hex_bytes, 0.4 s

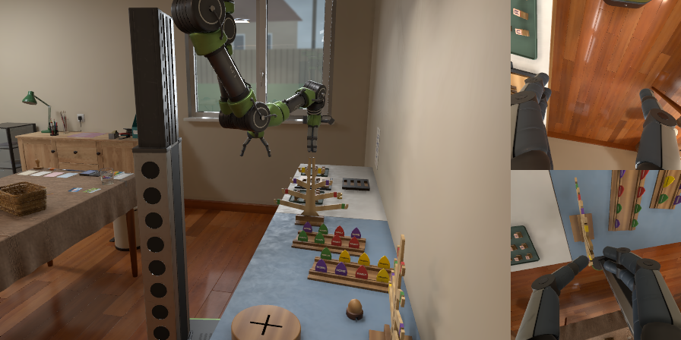R 238 297 1575, -5 98 -19, -22 -20 -96, 21, tips 0 -19 145, 12 19 147, -12 19 147. L 1 410 2018, 0 100 0, -100 0 3, 126, tips 0 75 145, 12 -74 147, -12 -74 147. Base. Camera 1404, 0 24 97, 100 0 0

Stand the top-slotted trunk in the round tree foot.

7FE76DAE682180B802D57800800800800800800800800800800800800800800800000800800800800800800800800800800800800
